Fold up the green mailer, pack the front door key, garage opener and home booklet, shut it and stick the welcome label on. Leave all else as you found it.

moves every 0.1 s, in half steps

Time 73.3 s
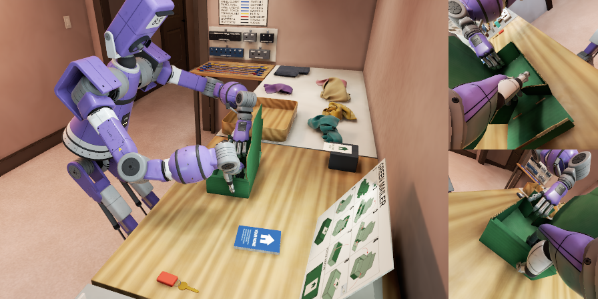C528 R509664491509600502521496598011t515535623i521561625m504561624r488560620e431628466 L518658553508597521524478594000t564404580i523419605m505416611r486421606e486611628

R498514496501494502500t504532485 L498428492r500501500
R499512498r500495498 L483424468501496502500
Rt504523489i499480491m500494497r500494498 L463452436503492501500i500500499
L450480413503490501500
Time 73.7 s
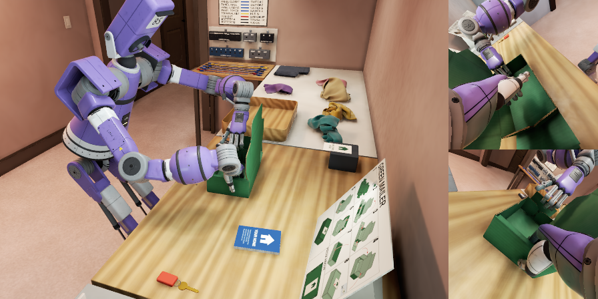C528 R509665490509600502519496598004t515541621i519560624m505560623r488558620e432628466 L513645544507597522521477595000t564404580i523419605m505416611r486422606e489607623

L445490402503490501500
L441494398503490501500
L442494399503490501500e511500415
L441494398503490501500e508496410
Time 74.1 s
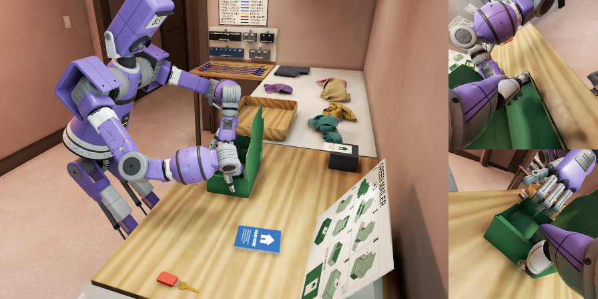C528 R509665491509600502518496598004t515541621i517559624m504559623r487558620e432628466 L500644523504597525514475596000t564404580i523419605m505416611r486422606e492608607

L444494400501490502500
L451514415501490502500
L464538433500492500500
L481540465
